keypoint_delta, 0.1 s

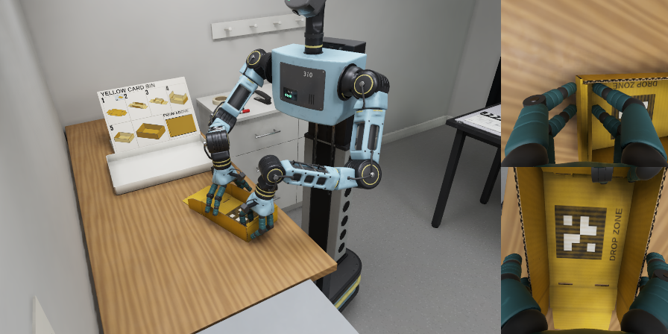R -101 705 986, 10 99 -9, -64 0 -77, 112, tips 19 -87 119, 19 86 119, -19 86 119, -19 -85 119. L -22 727 861, -28 96 -4, -70 -18 69, 20, tips 18 18 131, 19 -18 131, -19 -19 132, -19 18 131. Base. Camera 753, -2 50 86, 100 4 0

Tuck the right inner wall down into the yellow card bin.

R500500500500501499500501499t500500500i500501499m500500500r500499499 L498501500514504494506499503t500495500i500501500m500502500r500499500
